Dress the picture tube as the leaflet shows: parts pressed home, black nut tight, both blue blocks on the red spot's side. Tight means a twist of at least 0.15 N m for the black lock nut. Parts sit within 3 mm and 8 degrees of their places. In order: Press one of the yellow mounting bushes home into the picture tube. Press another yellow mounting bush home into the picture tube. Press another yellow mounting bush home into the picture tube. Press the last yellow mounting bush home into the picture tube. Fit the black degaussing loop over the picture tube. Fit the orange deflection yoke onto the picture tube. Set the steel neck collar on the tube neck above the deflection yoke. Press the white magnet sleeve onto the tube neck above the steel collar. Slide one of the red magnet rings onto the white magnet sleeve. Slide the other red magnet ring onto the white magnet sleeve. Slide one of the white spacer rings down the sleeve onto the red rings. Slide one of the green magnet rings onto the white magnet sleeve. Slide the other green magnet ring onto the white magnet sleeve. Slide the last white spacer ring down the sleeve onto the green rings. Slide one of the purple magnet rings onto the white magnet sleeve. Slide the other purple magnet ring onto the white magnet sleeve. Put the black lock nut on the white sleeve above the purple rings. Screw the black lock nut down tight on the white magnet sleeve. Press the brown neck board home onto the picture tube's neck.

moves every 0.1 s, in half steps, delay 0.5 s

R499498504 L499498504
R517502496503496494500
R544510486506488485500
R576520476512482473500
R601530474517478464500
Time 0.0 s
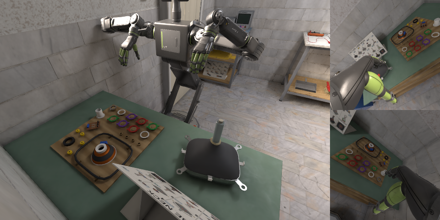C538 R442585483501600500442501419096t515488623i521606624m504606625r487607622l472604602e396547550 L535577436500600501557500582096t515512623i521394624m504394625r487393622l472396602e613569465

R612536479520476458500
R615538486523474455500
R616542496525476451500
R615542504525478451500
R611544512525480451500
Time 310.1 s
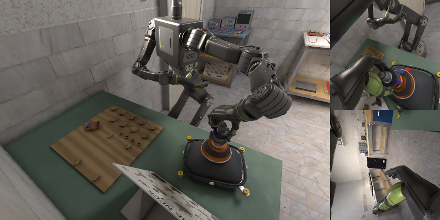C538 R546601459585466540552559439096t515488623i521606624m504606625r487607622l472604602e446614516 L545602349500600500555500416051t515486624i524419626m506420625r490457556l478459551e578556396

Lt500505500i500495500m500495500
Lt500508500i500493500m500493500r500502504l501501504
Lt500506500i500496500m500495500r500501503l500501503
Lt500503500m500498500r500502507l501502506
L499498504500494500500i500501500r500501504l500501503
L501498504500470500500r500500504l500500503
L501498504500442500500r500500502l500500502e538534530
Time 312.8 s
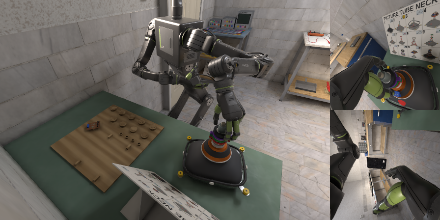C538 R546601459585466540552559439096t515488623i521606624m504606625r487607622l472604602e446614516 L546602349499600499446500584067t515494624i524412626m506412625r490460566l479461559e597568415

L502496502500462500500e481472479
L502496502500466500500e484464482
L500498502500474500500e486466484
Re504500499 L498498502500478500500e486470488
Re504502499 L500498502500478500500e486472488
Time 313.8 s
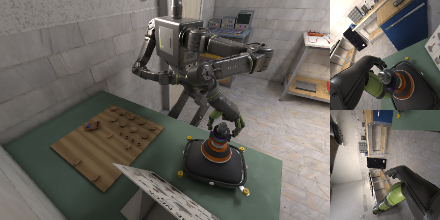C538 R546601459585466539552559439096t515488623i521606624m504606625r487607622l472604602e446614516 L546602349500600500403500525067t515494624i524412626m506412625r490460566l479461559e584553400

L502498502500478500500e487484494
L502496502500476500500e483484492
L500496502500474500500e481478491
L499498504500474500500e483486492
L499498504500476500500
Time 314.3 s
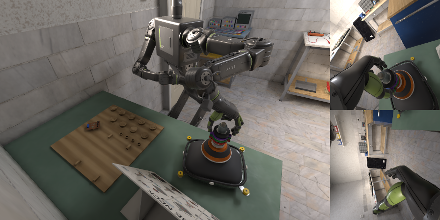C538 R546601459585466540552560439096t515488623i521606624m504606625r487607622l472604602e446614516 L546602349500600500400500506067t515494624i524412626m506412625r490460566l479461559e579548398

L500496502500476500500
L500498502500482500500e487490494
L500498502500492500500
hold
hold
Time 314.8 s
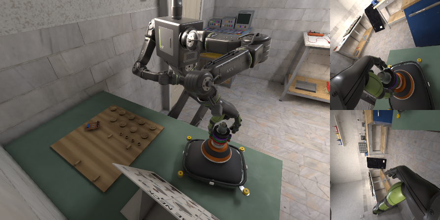C538 R546601459585466540552559439096t515488623i521606624m504606625r487607622l472604602e446614516 L546602349500600500402500482067t515494624i524412626m506412625r490460566l479461559e575544396

hold
hold
L501498504
hold
L501496504
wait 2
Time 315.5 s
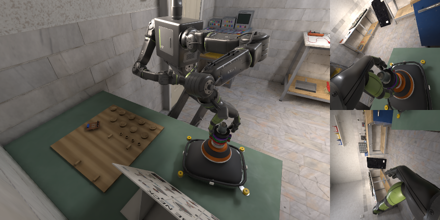C538 R546601459585466540552559439096t515488623i521606624m504606625r487607622l472604602e446614516 L546602349500600500403500474067t515494624i524412626m506412625r490460566l479461559e574543395

Lt500498500m500501500
L499498504t500495500i500504500m500505500e496490499
Lt500495500e496490499
L499498504t500495500i500504500m500505500
L499498504500504500500t500495500i500505500m500505500e500492502
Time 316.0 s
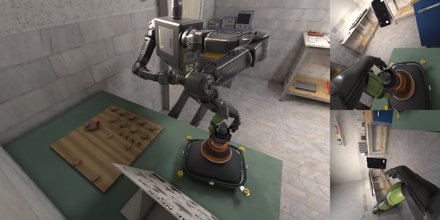C538 R546601459585466540552559439096t515488623i521606624m504606625r487607622l472604602e446614516 L546602349500600500403500474067t515494624i524412626m506412625r490460566l479461559e574543395

L499498504500528500500m500505500e501458510
L501498504500558500500t500501500i500505500m500505500
L501496504500580502500i500505500m501500500
L501498504500594502500t500497500i499501500m500501500e526428544
L501498504498600500500t500492499i499503499m500503499r500500498l500500499
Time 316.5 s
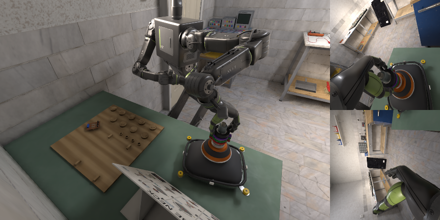C538 R546601459585466540552559439096t515488623i521606624m504606625r487607622l472604602e446614516 L546602349500600500403500476055t515488624i524417626m506419625r490460566l479461559e573540395

L499498504498600500500t501488499i499504499m500505499r500500497l500500497
L499498504500598502500t500490499r500500497
L499498504500598502500t500490500i500507500m500506499r500500497l501499497
L499498504500600502500r500500497
L499498504500598502500t499491499r500500497l501499498
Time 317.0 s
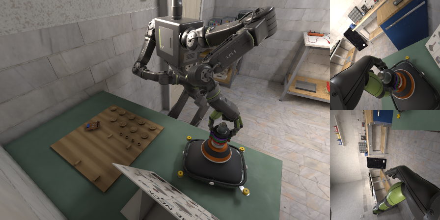C538 R546601459585466540552559439096t515488623i521606624m504606625r487607622l472604602e446614516 L546602349501600500418501557052t515487624i524420625m506421625r490460565l479461558e579522405

L497500506500584500500i499508499r500500497l500500498e509478534
L497502506500570500500
L497500506500550502500t499493499r500499497l500500498
L499498504500524502500
hold
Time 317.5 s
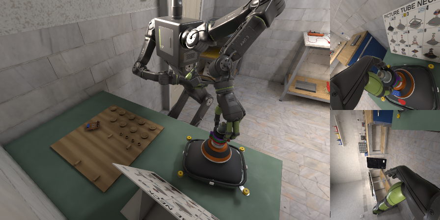C538 R546601459585466540552559439096t515488623i521606624m504606625r487607622l472604602e446614516 L546602349500600500496500600050t516485625i524419626m506420625r490460560l479460554e588512421

Lr499499499l500499499
hold
Lt500496500i500504500m500504500r500499500
Lt499500500i500501500m500501500r501501500l500501501
Lt500502500i500498500m500498500
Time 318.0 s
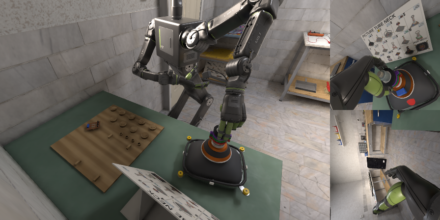C538 R546601459585466540552559439096t515488623i521606624m504606625r487607622l472604602e446614516 L546602349500600499527501596051t514485624i524419625m506419625r490459557l478459551e587508424

L497500504t500504500i500496500m500496500
Lt500509500i500493500m500493500r500501502l500500502
Lt501508500i500494500m500494499r499500504
Li500498500m500497499r500501504l501501505
Li500502500m500501500r499499505
L498498502500484500500r500500504l501501504e508512497
L498496502500456498500r500499503l500500502
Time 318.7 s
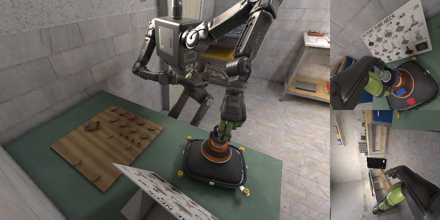C538 R546601460585466540552559439096t515488623i521606624m504606625r487607622l472604602e446614516 L546602350500600500526500596061t514489624i524413626m506414626r491460557l478460553e587508424

L498496500500430498500r500500502l500500502
L500496500500410498500r500500502
L498498502500402500500
L498498502500400500500
L500498500500400498500
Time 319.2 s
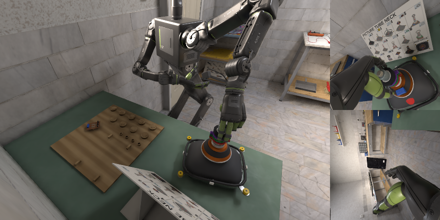C538 R546601459585466540552559439096t515488623i521606624m504606625r487607622l472604602e446614516 L546603350500600500517500599067t515494624i524412626m506412626r490460564l479461558e588510423

L500498502500398498500
L498500502502404498500
L500498502502412498500
L501498504500436498500
L501498504500470500500
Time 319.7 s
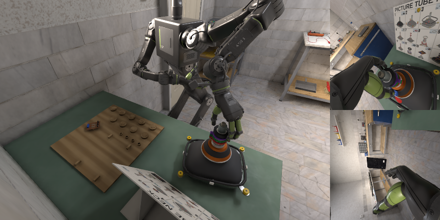C538 R546601459585466540552559439096t515488623i521606624m504606625r487607622l472604602e446614516 L546602349500600499429500570067t515494624i524412626m506412626r490460566l479461560e582519410

hold
hold
hold
Lt500494500i500504500m500505500
L500496502
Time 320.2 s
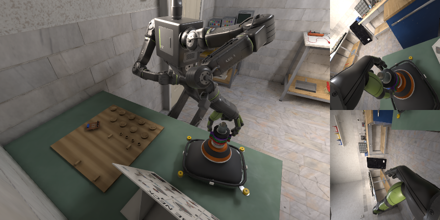C538 R546601459585466539552560439096t515488623i521606624m504606625r487607622l472604602e446614516 L546603349500600500401500511067t515494624i524412626m506412626r490460566l479461560e577532399

Li500504500m500505500
Lt500495500i500505500m500505500
Li500505500m500505500
Lt500501500i500505500m500505500
L500498502i500501500m500501500
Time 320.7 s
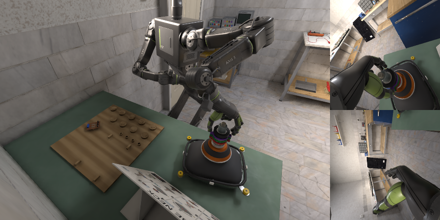C538 R546601459585466540552559439096t515488623i521606624m504606625r487607622l472604602e446614516 L546603349500600500401500511060t515490624i524415626m506416626r490460566l479461560e577532399

Lt500495500i499501500m500502499
Lt500490500i499504500m500504499r500500497l500500497
Lt501488499i499505499m500505498l501500497
Li500506499m500506499r500500497
Lr500500497l501499497
L500496502500516500500r500500497
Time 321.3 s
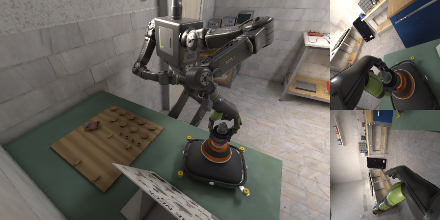C538 R546601459585466540552559439096t515488623i521606624m504606625r487607622l472604602e446614516 L546602349500600500401500512053t515489624i524420626m506421625r490460566l479461560e577532399

L499498504500544500500r500500497l500500498
L499498504498572500500r500500497l500500498
L501498504500590500500
L501500504500598502500t500490499r500499498l500499498
L499500504500600502500
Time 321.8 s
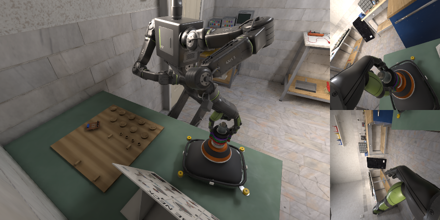C538 R546601459585466540552559439096t515488623i521606624m504606625r487607622l472604602e446614516 L546603349500600500402500521051t515487624i524421625m506421625r490460561l479460555e577531400

L499500504500602502500e532458563
L497500504500602502500m500506499r499499499l500499499
L497498504500592500500
L497498504500570500500
L497498506500556502500t499492499i499507499r500499499e482470510
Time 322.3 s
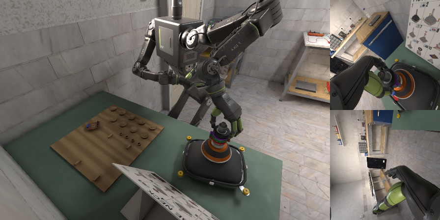C538 R546601459585466540552559439096t515488623i521606624m504606625r487607622l472604602e446614516 L546602349500600500454500589051t516487624i524420625m506421625r491459558l479459552e585517414

L497496504500542502500
L497496504500522500500
hold
hold
Lt501493500i500506500m500506499r500499500
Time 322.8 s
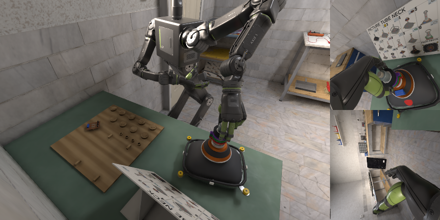C538 R546601459585466540552560439096t515488623i521606624m504606625r487607622l472604602e446614516 L546602349500600500523500597051t515486624i524419625m506420626r490458556l478458551e588509424

Lt500498500i500502500m500502500
Lt500501500i500499500m500499500r500501500
Lt500503500i500497500m500497500r500501500
Lt500505500i500496500m500496500
Lt500507500i500493500m500493500r500501502l500501503
Li499495500m500494499r500501506
Lt501503500i499498500m500497499l501503504
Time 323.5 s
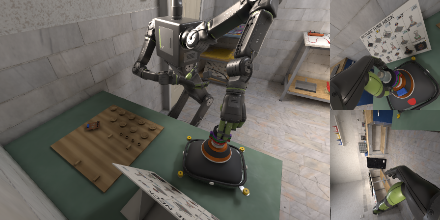C538 R546601459585466540552559439096t515488623i521606624m504606625r487607622l472604602e446614516 L546602349500600500529500596052t514487624i524419625m506420626r490457556l478458551e586507424

L500500502500496500500l501501504
L499500504500478500500i500501500r500500502l500501504e506510497
L497498504500458500500r500500502
L498498502500442500500r500500502l500500502
L500498502500422500500r500500502
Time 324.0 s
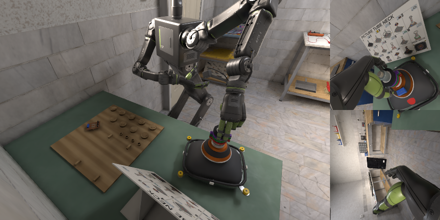C538 R546601459585466540552559439096t515488623i521606624m504606625r487607622l472604602e446614516 L546602349500600500529500596067t514494624i523411625m506411625r490460561l478460555e586507424

L500498502500406498500r500500502
L498498502500400498500
L498498500500398498500
L498498500500398498500
L498498502502402498500
